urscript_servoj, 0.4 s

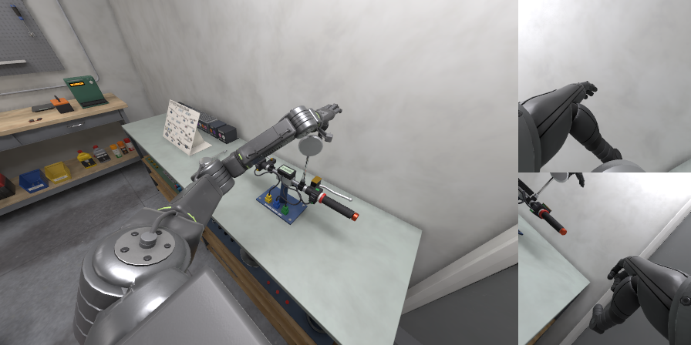R joints 5 76 -62 135 -57 -50 110, 391 -211 159, 62 16 -77, 75 19 64, 31, tips 12 9 91, 13 69 91, 5 36 62, -8 34 55, -18 32 50. L joints 58 42 -36 91 26 -53 34, 713 276 408, 61 0 -79, -79 1 -61, 81, tips 11 31 89, 18 -110 89, 4 -110 91, -10 -111 88, -26 -104 71. Torso joints 870. Base. Head 43 40. Camera 116 58 690, 56 53 -64, 69 -73 0
servoj([0.0859, 1.3198, -1.0807, 2.3624, -0.9924, -0.8725, 1.9119]) # right
rq_move(155) # right
set_thumb([0.012, 0.009, 0.091]) # right
set_index([0.013, 0.069, 0.091]) # right
set_middle([0.005, 0.036, 0.062]) # right
set_ring([-0.008, 0.034, 0.055]) # right
set_little([-0.018, 0.032, 0.050]) # right
servoj([1.0093, 0.7267, -0.6312, 1.5820, 0.4460, -0.9164, 0.5871]) # left
rq_move(0) # left
set_thumb([0.011, 0.031, 0.089]) # left
set_index([0.018, -0.110, 0.089]) # left
set_middle([0.004, -0.110, 0.091]) # left
set_ring([-0.010, -0.111, 0.088]) # left
set_little([-0.026, -0.104, 0.071]) # left
set_torso([0.870])
set_base([0.000, 0.000, 0.0000])
set_head([0.7581, 0.6952])

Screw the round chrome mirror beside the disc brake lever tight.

servoj([0.0852, 1.3178, -1.0814, 2.3602, -0.9948, -0.8721, 1.9126]) # right
rq_move(156) # right
set_thumb([0.013, 0.009, 0.091]) # right
set_index([0.013, 0.070, 0.091]) # right
set_little([-0.018, 0.032, 0.049]) # right
servoj([0.8999, 0.8487, -0.5916, 1.8345, 0.4298, -1.0045, 0.7014]) # left
set_thumb([0.013, 0.032, 0.088]) # left
set_middle([0.004, -0.110, 0.092]) # left
set_little([-0.026, -0.105, 0.070]) # left
set_torso([0.871])
